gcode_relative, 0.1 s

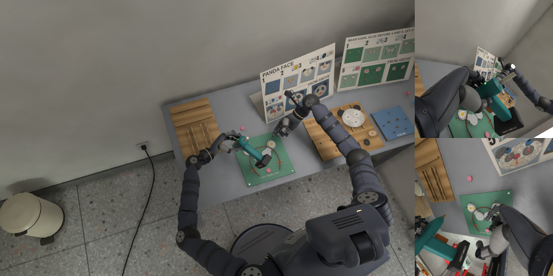R 525 -228 146, -36 90 -24, 36 -10 -93, 36, tips 15 11 113, 15 82 114, 6 43 74, -10 40 66, -21 39 60. L 556 -48 211, -52 -83 -19, -82 55 -15, 35, tips 15 -25 124, 21 -75 126, 4 -75 125, -13 -76 121, -28 -71 109. Base. Camera 181 314 1440, 35 -19 -92, -50 -87 -1

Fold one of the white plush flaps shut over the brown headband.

T1 G91 G1 X-0.8 Y2.0 Z-3.9 A-5.3 B-3.8 C0.3 S36.7
T2 G91 G1 X4.6 Y21.7 Z9.5 A0.0 B0.0 C0.0 S20.1
